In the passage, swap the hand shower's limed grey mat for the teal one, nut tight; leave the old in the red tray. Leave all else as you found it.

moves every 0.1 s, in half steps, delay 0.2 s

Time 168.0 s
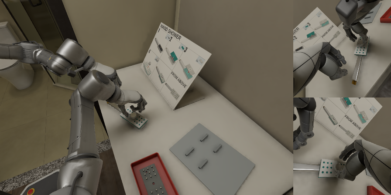C545 R479622357499600500588501547044t514521634i526581636m507582636r489544571e461577255 L453613383501600499401501489019t516467634i525432635m507432635r489457571e351581423

R516492513504474502500t499495500i500505500m500505500 L502470514500486500500t499505500i500494500m500495500
R517492511505474503500t500498500i500501500m500501500 L500470513500486500500t500503500i500497500m500497500
R517494511505474503500t499496500i500504500m500504500 L501470512500486500500t499505500i500495500m500495500
R514494512504476502500t500498500i500501500m500501500 L501470512500486500500t499503500i500498500m500497500
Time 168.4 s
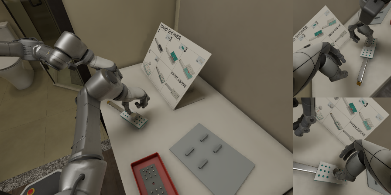C545 R483621360498600502578501562053t513516634i526585636m507585635r489544571e463573253 L453607386501600500402501479029t515472634i525426635m507427635r489457571e353579423

R513494509504478502500t499495500i500505500m500505500 L501472512502488501500t499505500i500495500m500495500
R512494508504482502500t500498500i500502500m500502500 L502478510502490501500t500503500i500498500m500498500
R508496506504488502500t499496500i500505500m500505500 L501484507500492500500t499505500i500495500m500495500
R503496504502492501500t499494500i500507500m500507500 L498488504t499507500i500493500m500493500
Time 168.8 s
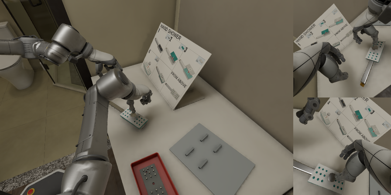C545 R487620363495600503566500575060t512513634i526589636m507589636r489544571e465570252 L454601389501600500405500469039t514476634i525422635m507422635r489457571e355576424

Rt499491500i500510500m500510500 Lt498510500i500490500m500490500
Rt499492500 Lt498511500i500489500m500489500
Lt499508500i500492500m500492500
Lt499505500
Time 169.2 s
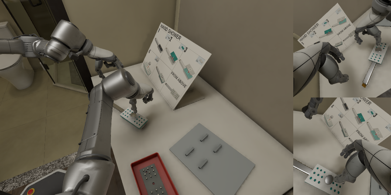C545 R488619364495600504562500578077t511505634i526598636m507598636r489544571e465569252 L454599390501600500406500466056t513485634i525413635m507413635r489457571e356576424

hold
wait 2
R496498498
hold
hold
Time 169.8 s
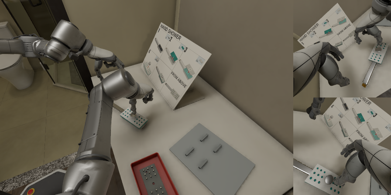C545 R488619364495600504562500578082t511502634i526600636m507600635r489544571e465569252 L454599390501600500406500467069t512492634i525407635m507407635r489457571e356576424

hold
Le506516488
Re503494504 Le511546465
Le514568446
